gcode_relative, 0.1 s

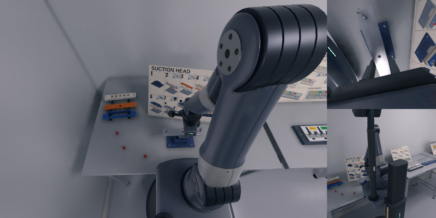R 306 26 96, 0 0 -100, 100 -1 0, 36. Base. Head -2 56. Camera 12 151 744, 56 -2 -83, -3 -100 0

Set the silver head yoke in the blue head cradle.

G91 G1 X0.2 Y1.3 Z-1.7 A0.2 B0.0 C0.0 S0.0
